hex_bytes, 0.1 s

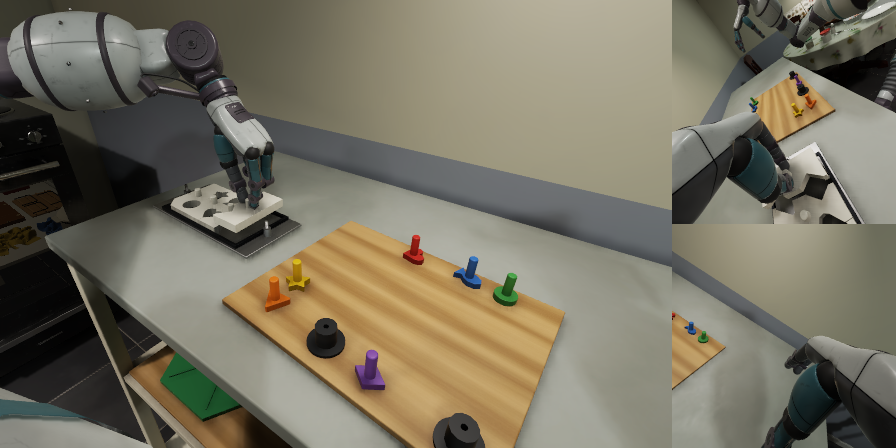R 388 131 99, 0 100 1, 60 0 80, 119, tips 21 -14 152, 30 130 154, 6 130 155. L -149 290 579, 0 100 0, -82 0 57, 0, tips 22 -43 153, 24 -71 155, 9 -55 79. Camera 362, 1 51 86, 100 -3 0

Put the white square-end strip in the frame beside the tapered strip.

8007FF8008008008000008008008008008008008008008007FF7FF819800800800FFF800800800800800800800800800
